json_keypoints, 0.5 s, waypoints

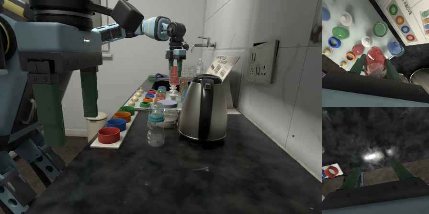R 402 -431 180, 0 1 -100, -1 -100 -1, 89. L 547 320 169, 1 0 -100, 59 -81 0, 54. Base. Camera 534 -680 276, -5 96 -27, 100 6 3
{"right": {"points": [401.9, -432.0, 300.0, 402.5, -376.2, 180.7, 401.7, -485.0, 179.4]}, "left": {"points": [545.4, 319.7, 289.0, 569.0, 290.2, 169.2, 525.2, 350.4, 168.8]}, "base": [0.0, 0.0, 0.000]}

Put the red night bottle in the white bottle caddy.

{"right": {"points": [401.7, -432.1, 299.6, 402.4, -376.3, 180.3, 401.5, -485.1, 179.0]}, "left": {"points": [467.5, 137.7, 265.9, 487.7, 110.8, 146.3, 450.1, 163.2, 145.6]}, "base": [0.0, 0.1, 0.000]}
